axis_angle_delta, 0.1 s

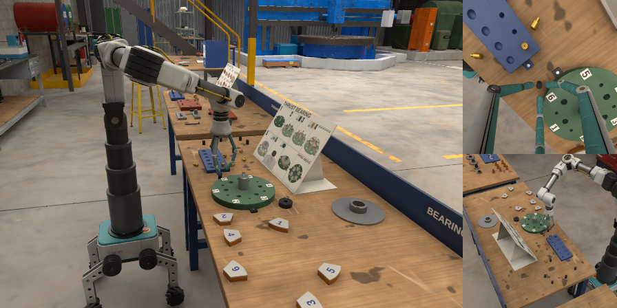R 398 -406 874, 0 0 -100, 34 -94 0, 30, tips 0 -21 200, 18 11 200, -18 11 200. Base. Camera 66 -1620 1434, 27 89 -37, 96 -29 1

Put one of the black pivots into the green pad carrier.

position: -0.1 0.0 -0.5; gripper: 3.0; thumb: 0.0 0.0 0.0; index: 0.0 0.0 0.0; middle: 0.0 0.0 0.0
base: 0.0 0.0 0.0
